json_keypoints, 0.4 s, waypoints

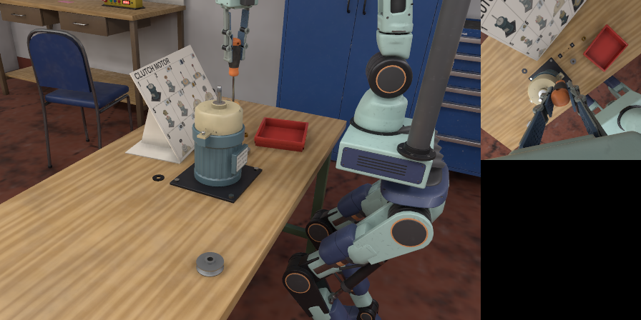R 419 123 347, 3 -4 -100, -44 -90 2, 30. Base. Camera -41 1136 606, 35 -82 -46, -91 -41 4
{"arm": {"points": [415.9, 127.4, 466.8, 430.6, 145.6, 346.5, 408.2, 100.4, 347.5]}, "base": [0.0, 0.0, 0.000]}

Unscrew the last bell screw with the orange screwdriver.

{"arm": {"points": [421.9, 128.8, 467.7, 430.3, 125.1, 347.6, 410.6, 121.4, 348.0]}, "base": [0.3, -0.8, 0.000]}
